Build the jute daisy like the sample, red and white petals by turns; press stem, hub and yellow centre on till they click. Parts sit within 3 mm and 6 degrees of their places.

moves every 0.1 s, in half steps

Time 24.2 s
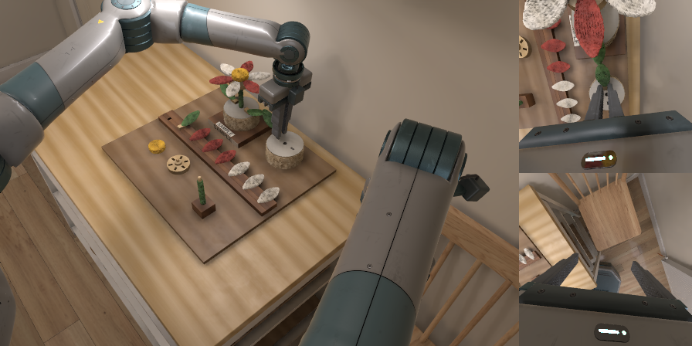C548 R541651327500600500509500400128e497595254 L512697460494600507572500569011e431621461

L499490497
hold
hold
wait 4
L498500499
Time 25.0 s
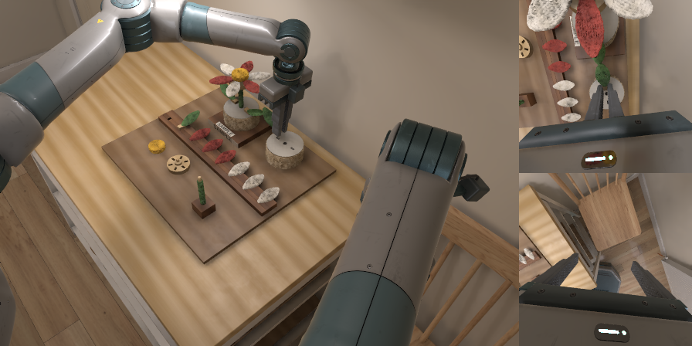C548 R541651327500600500509500400128e497595254 L512696460494600507572500569011e431620461

L500504500
L500508500502502501500
L500510500
L498512499
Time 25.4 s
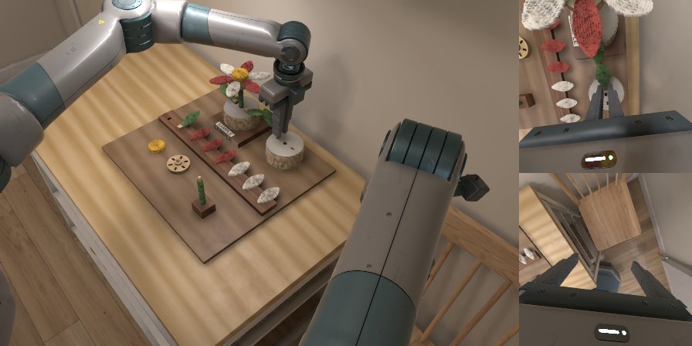C548 R541651327500600500509500400128e497595254 L513697461494600507573500569011e432621461

L498512499
L497512497
L497512497
L497516497
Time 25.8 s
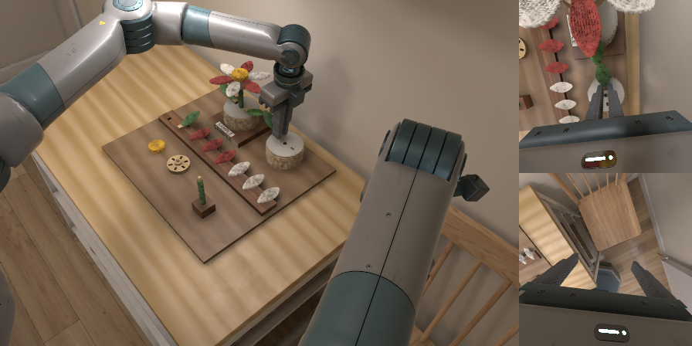C548 R541651327500600500509500400128e497595255 L513699461494600508573499568011e432622461

L498498499
hold
hold
hold
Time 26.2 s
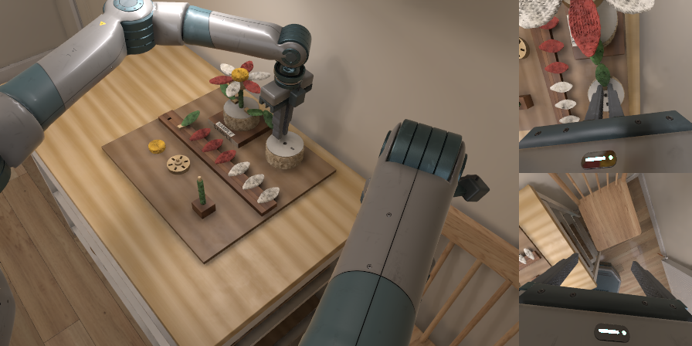C548 R541651327500600500509500400128e497595255 L513699461493600507573500568011e432622461

hold
hold
L497494497
L497492497498500499500
L499490493490500492500
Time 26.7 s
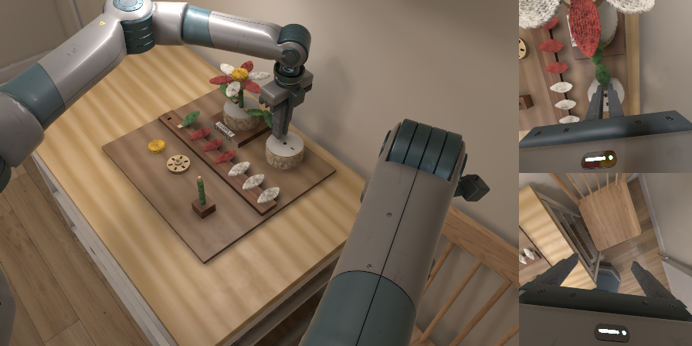C548 R541651327500600500509500400128e497595255 L513699461494600507573500568011e432622461

L501490492481500483500
L501492492480498481500
L500494494483498484500
L499496497491500490500
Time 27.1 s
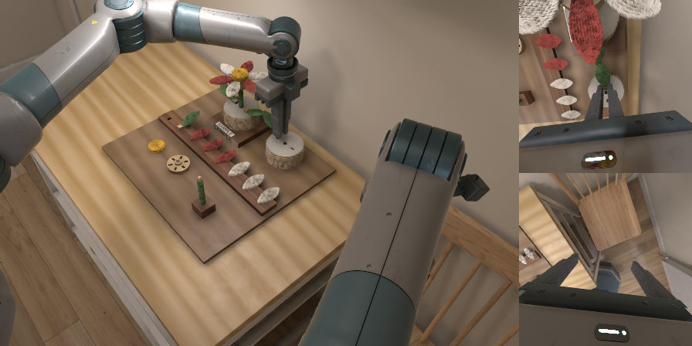C548 R541651327500600500509500400128e497595254 L513697460502600498573500569011e426623464

hold
hold
hold
hold
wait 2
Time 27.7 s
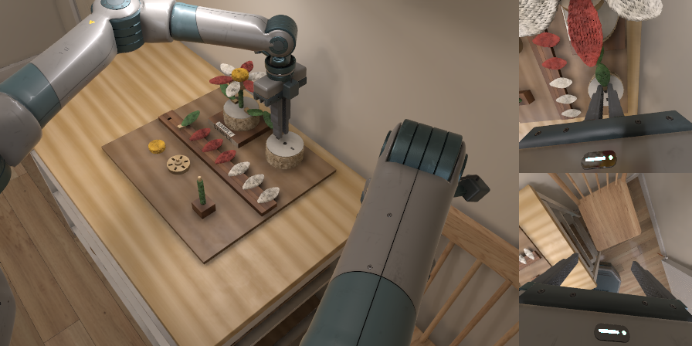C548 R541651327500600500509500400128e497595254 L513697460504600496573500568011e425623464

hold
L496500498500498500500
L494504500
L494506500
L494508500
hold
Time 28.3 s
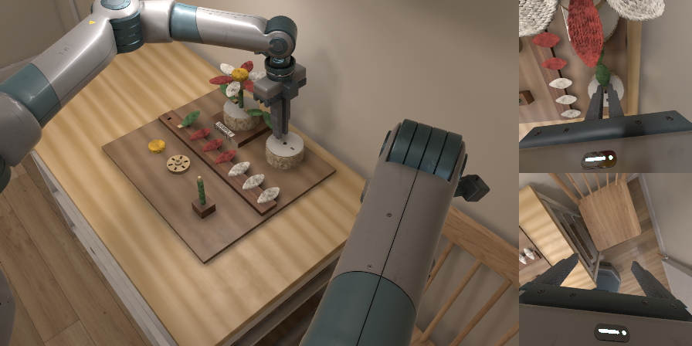C548 R541651327500600500509500400128e497595254 L513698460504600496573500568011e425623464

L496506498
L494506498
hold
L494504498498498499500
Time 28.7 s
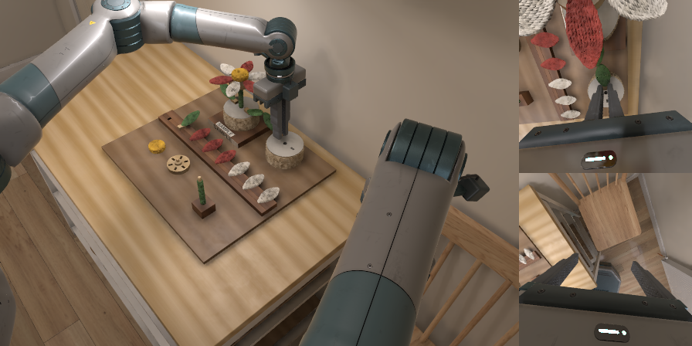C548 R541651327500600500509500400128e497595255 L513699460504600496573500568011e425624465

hold
L494506500495498496500
L499496497500500500500
L499496497500500500500
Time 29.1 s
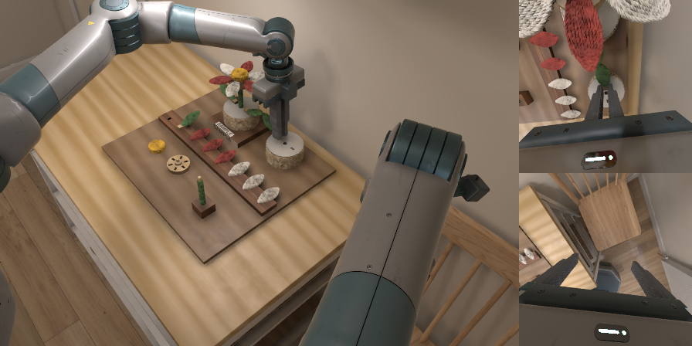C548 R541651327500600500509500400128e497595254 L513699460505600494573500569011e424624465

hold
hold
hold
hold
L497488497498498499500
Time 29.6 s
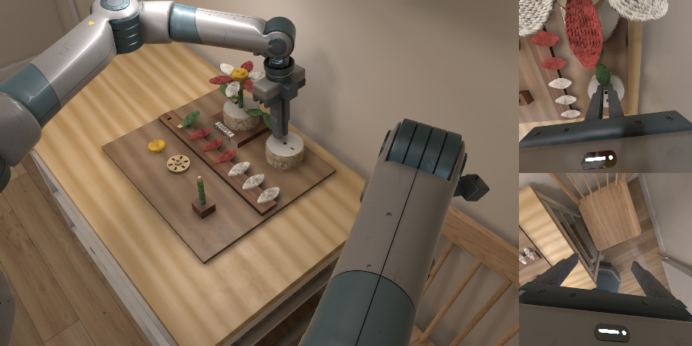C548 R541651327500600500509500400128e497595254 L513699460505600495573500569011e424624465

L497480497
L497470497
L497468497500504500500
L500474496500522500500
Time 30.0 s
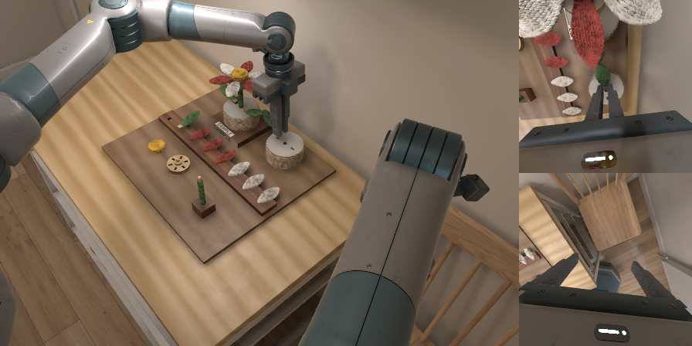C548 R541651327500600500509500400128e497595254 L513695460505600494572500569011e424623465

L503482493501544498500
L505488489499578497500
L506492485497604497500
L507492483496626498500e537498483
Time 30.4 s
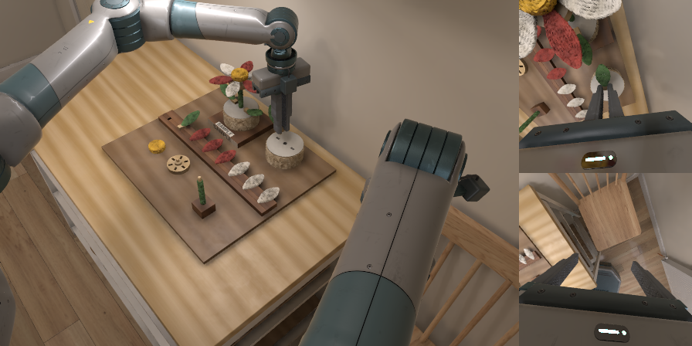C548 R541651327500600500509500400128e497595254 L514693459504600492592500539011e426623464

L507494483496636498500e545498480
L506494485496642500500e554496475
L507494483497644501500e552502474
L506496485497644501500e555504473
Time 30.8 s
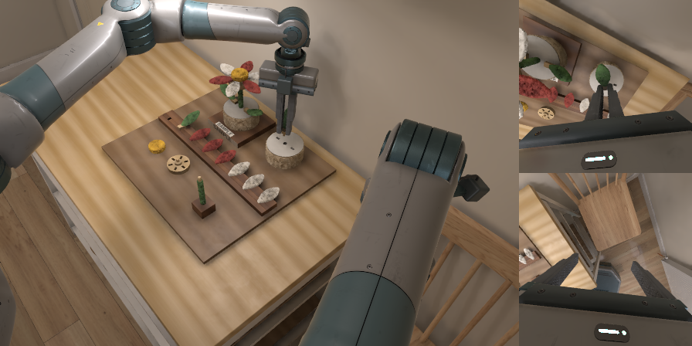C548 R541651327500600500509500400128e497595254 L515693456496599489593500463011e432623461

L508498486497644501500e555502471
L507502488498644504500e549500471
L507504488498646504500e544500473
L508506490500646504500e539498475
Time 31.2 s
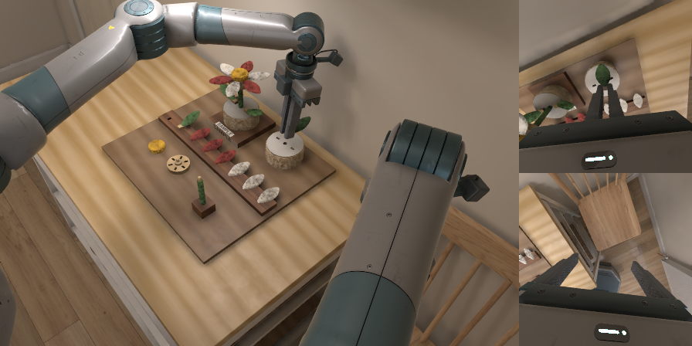C548 R541651327500600500509500400128e497595254 L517693454488599495537499407011e439623457

L508508490500644504500
L510510491500634504500
L509510493501622503500
L509510493501600503500
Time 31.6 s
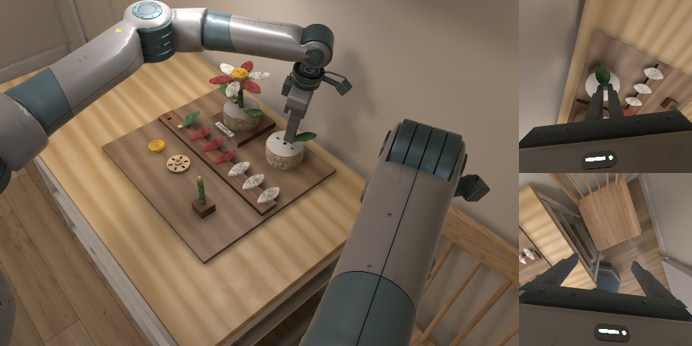C548 R541651327500600500509500400128e496595255 L519695453485599506462500408011e443623455

L507506494502580501500
L504504495502554501500
L502502496500534500500
L500500496500518500500
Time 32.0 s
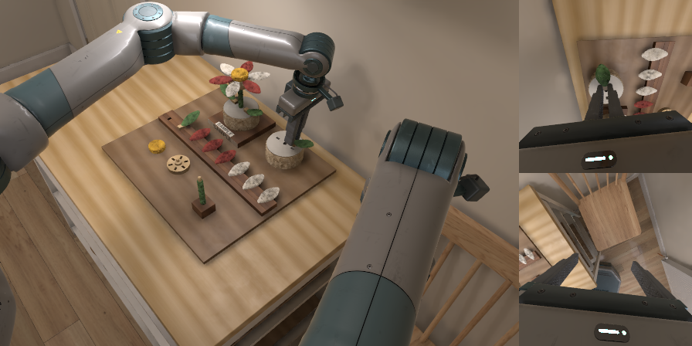C548 R541651327500600500509500400128e496595255 L520697453488599511430500428011e443624455

L499498497
hold
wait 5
L497498497
L495502496500502500500e503498497
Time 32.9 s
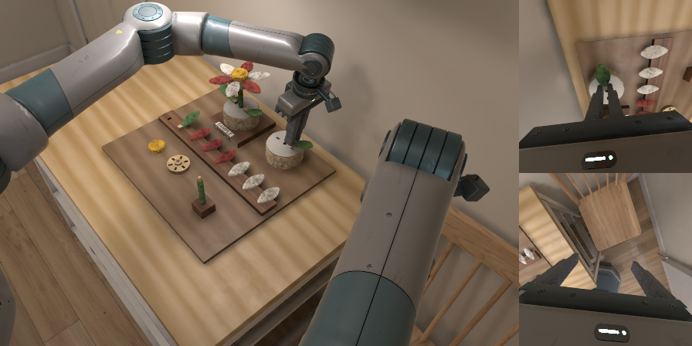C548 R541651327500600500509500400128e496595255 L520697453488599512428500431011e443624455

L494504498e501500498
L494504498e503496497
L496504498e506502496
hold
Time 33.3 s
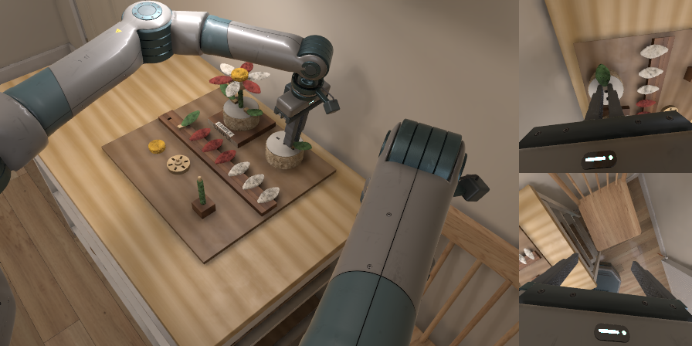C548 R541651327500600500509500400128e497595254 L520698453488599512427500431011e443623455

L499502497
hold
L497502497
L497502497
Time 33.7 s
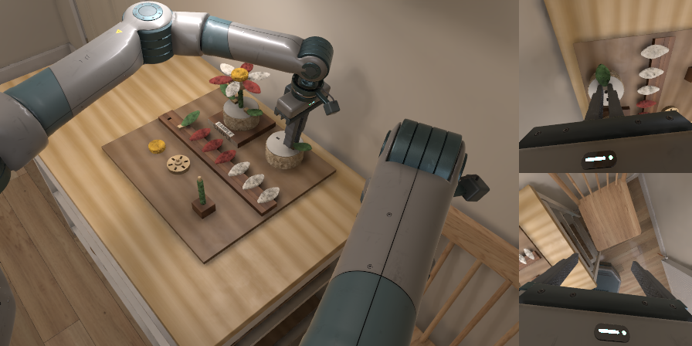C548 R541651327500600500509500400128e497595254 L520699453488599512427500431011e443623455

L497504497
L498504499
L499508497502500501500
L497508497503500503500
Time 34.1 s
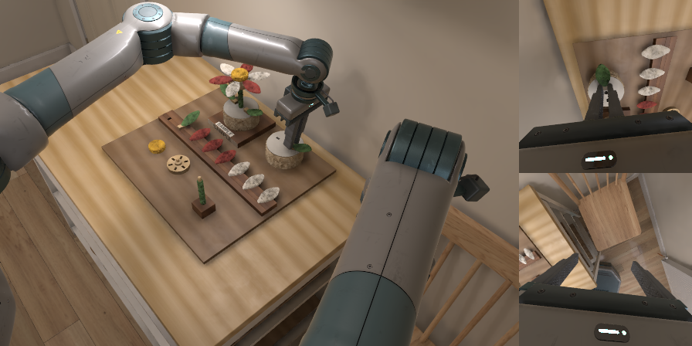C548 R541651327500600500509500400128e497595254 L520700453488599512427500431011e443624455

L499506497
L497506497503500503500
L497504497
L497502497
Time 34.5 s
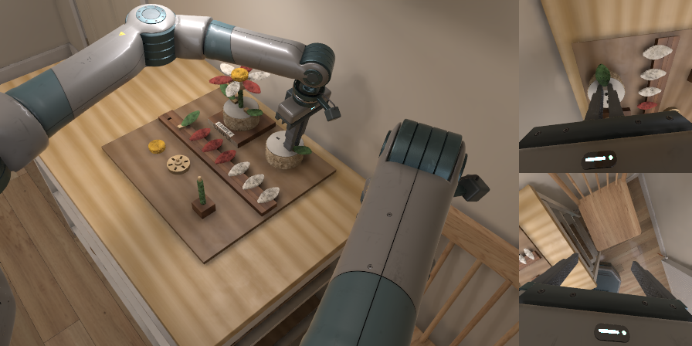C548 R541651327500600500509500400128e497595254 L520701452487598514427500431011e444624454

hold
hold
L499498497500500500500
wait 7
L498498499500500500511
hold
hold
hold
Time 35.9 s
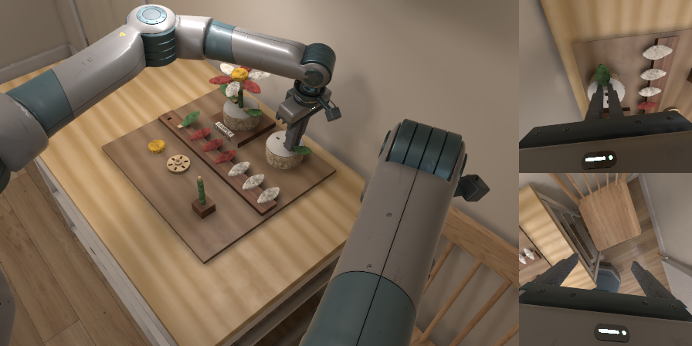C548 R541651327500600500509500400128e497595254 L520701452486598514427500431011e444625454

hold
hold
L497494497
L497484497
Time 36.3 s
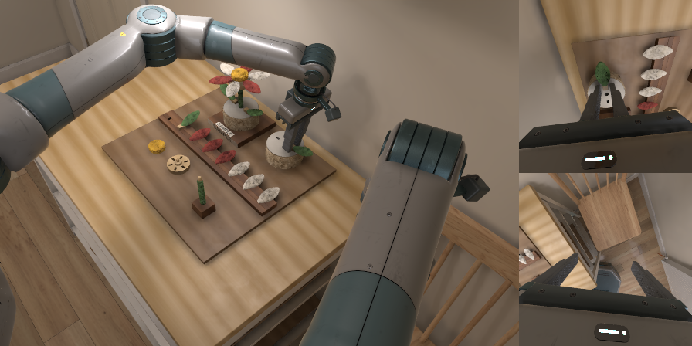C548 R541651327500600500509500400128e497595254 L520701452486598514427500431022e444625454

L497468497
L497444497
L494424498500502500500
L484408502500508500500
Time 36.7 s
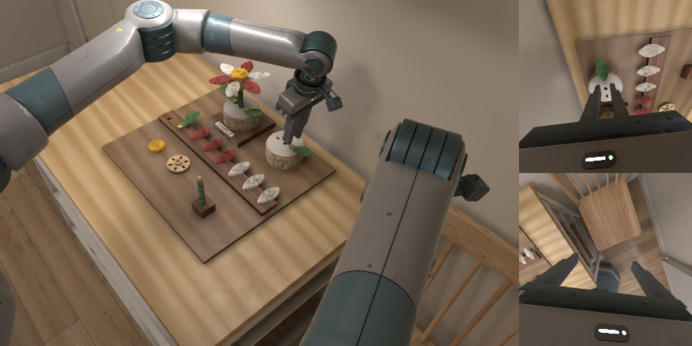C548 R541651327500600500509500400128e497595254 L519693452487598514427500432022e444622454

L468400510500520500500
L440396520497536497500e436460534
L412398530495552496505
L387410538493562497500
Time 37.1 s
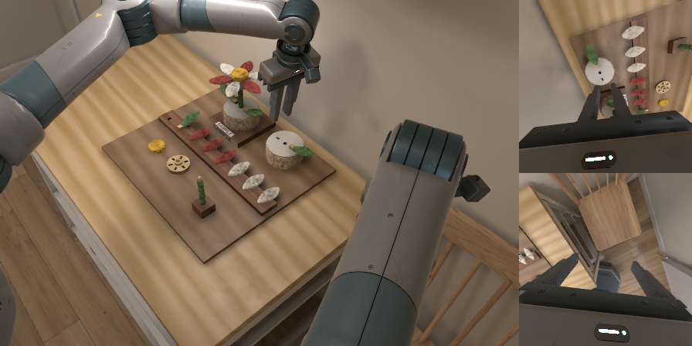C548 R541651327500600500509500400128e497595255 L510676456492599515414500448027e434616460

L373422540493566497500
L365438544492566499500
L360454546492566499500
L355470546491568501500
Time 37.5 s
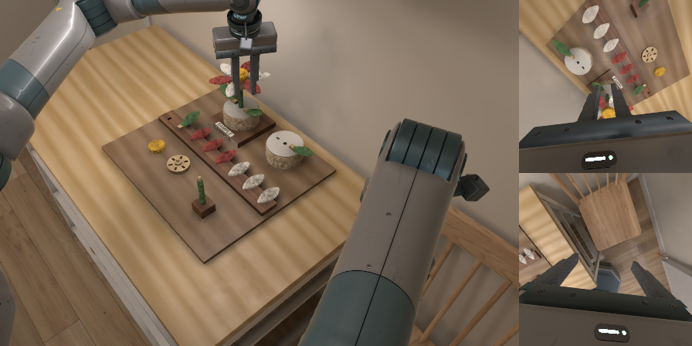C548 R541651327500600500509500400128e497595255 L488667464499599512401501483027e410617469

L353484547491568501500
L351504546493568501500
L353524545493566501500
L361552542492566503500
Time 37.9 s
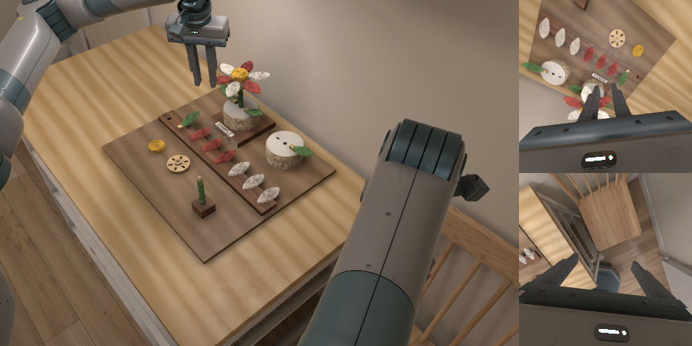C548 R541651327500600500509500400128e497595255 L465668472503600508402501522027e385625473

L374576537491566505500
L395604530491568505500e390550484
L417620522491568505500
L445620512494564504500
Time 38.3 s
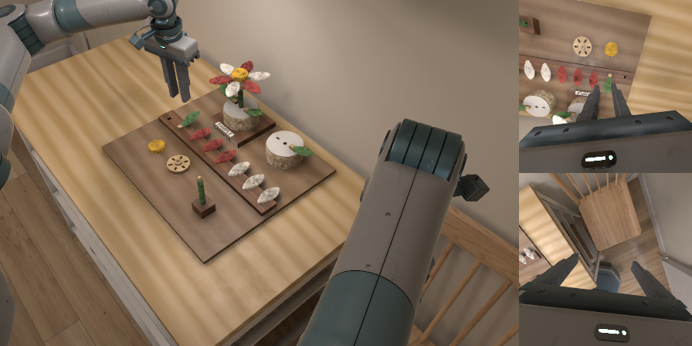C548 R541651327500600500509500400128e497595255 L448685477502600502417500556027e365633471

L467608506494556504500
L482580501497542503500
L489554500497528501500
L496526498500516500500
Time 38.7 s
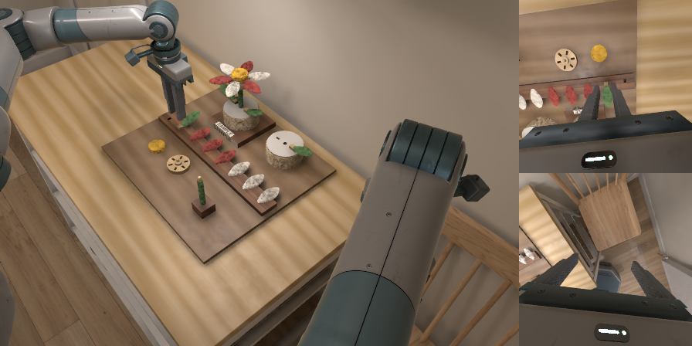C548 R541651327500600500509500400128e497595255 L445698478500600500433500574027e360635470

hold
L499500497
hold
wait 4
L498518499
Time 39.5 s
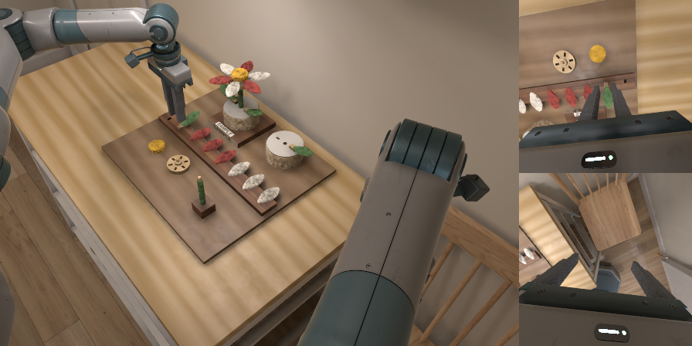C548 R541651327500600500509500400128e497595255 L445699478500600500434500575027e360635470

L497538501
L497550501e508502501
L498548499e508506501
L498534499
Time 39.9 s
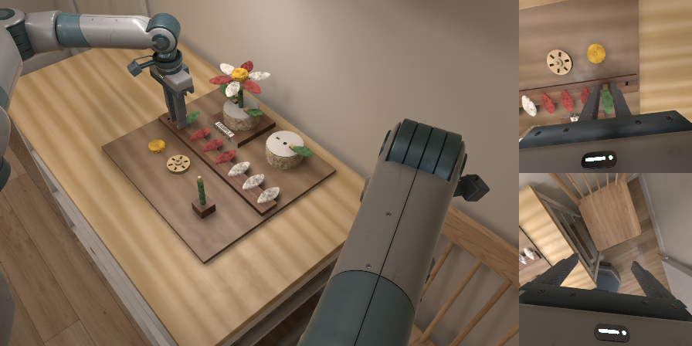C548 R541651327500600500509500400128e497595255 L445706478500600500434500575027e360635470

L499520497
hold
L499500497500500500473
hold
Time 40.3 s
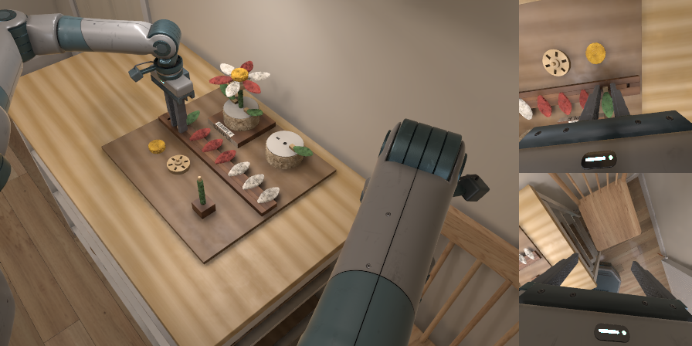C548 R541651327500600500509500400128e497595255 L445709478500600500434500575011e360635470

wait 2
L498496499
L498490499
L498478499
L498460499
L498436499500498500500
